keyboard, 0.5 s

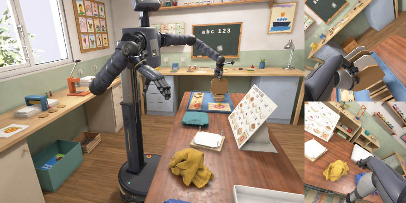R 5 258 807, 0 100 0, 91 0 -42, 96, tips 15 -12 123, 21 106 124, 4 106 125, -13 107 122, -28 104 102. L 613 436 1745, 1 100 1, -26 1 -96, 0, tips 15 -40 124, 23 -54 125, 6 -54 125, -10 -40 60, -21 -40 54. Base. Camera 629, -2 34 94, 100 5 0

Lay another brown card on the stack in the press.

L> a1 r31 ring 0 -1 -2 little -1 -1 -2
